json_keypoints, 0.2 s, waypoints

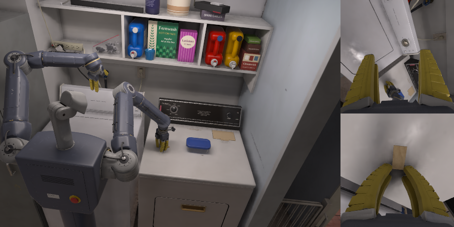R 570 -347 915, 0 0 -100, -80 -60 0, 26. L 628 76 1351, 59 9 -80, 79 -26 56, 100. Camera -648 -434 2028, 83 3 -55, 10 -99 8
{"right": {"points": [570.8, -347.1, 1035.5, 588.7, -333.5, 915.4, 551.9, -361.0, 915.5]}, "left": {"points": [556.4, 65.0, 1446.9, 675.1, 60.0, 1384.3, 580.2, 91.3, 1317.4]}}

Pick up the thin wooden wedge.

{"right": {"points": [571.9, -349.1, 1084.3, 588.4, -336.5, 964.3, 554.5, -361.6, 964.4]}, "left": {"points": [567.6, 51.2, 1416.4, 683.8, 18.5, 1358.0, 602.4, 73.1, 1288.7]}}
